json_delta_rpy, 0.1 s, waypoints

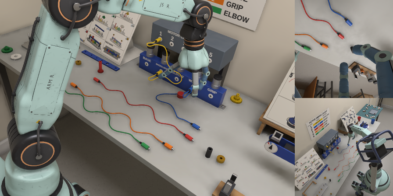R 421 -210 197, 3 -18 -98, 15 -97 18, 97, tips 0 -117 122, 23 14 147, -22 13 147. Base. Camera -253 -500 729, 63 44 -64, 62 -78 8

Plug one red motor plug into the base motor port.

{"arm": {"position": {"x": -18.9, "y": -17.3, "z": -79.0}, "rotation": {"roll": 0.2, "pitch": 0.2, "yaw": -4.2}, "grip": 0.69, "thumb": {"thumb_x": 0.0, "thumb_y": -0.7, "thumb_z": -0.3}, "index": {"index_x": 0.1, "index_y": 0.0, "index_z": -0.1}, "middle": {"middle_x": 0.3, "middle_y": 0.3, "middle_z": 0.2}}, "base": {"forward": 0.5, "left": 0.5, "turn_left": 0.0}}
